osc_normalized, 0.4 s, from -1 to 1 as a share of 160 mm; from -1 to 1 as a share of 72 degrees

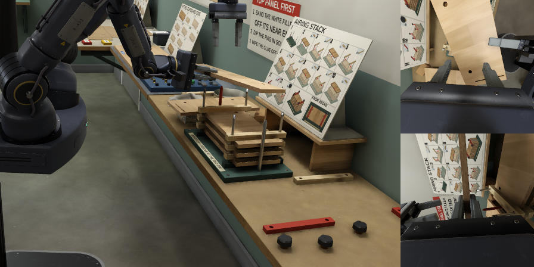R 562 46 243, 93 34 -17, -14 -10 -98, 12. L 609 120 329, 6 -15 -99, -94 -35 0, 66. Base. Camera 408 -1398 606, 9 93 -36, 100 -6 8

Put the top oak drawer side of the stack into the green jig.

[0.157, -0.259, 0.033, -0.041, 0.043, -0.261, 1.00, 0.000, 0.002, 0.000, 0.000, 0.000, 0.000, -0.20, 0.000, 0.000, 0.000]
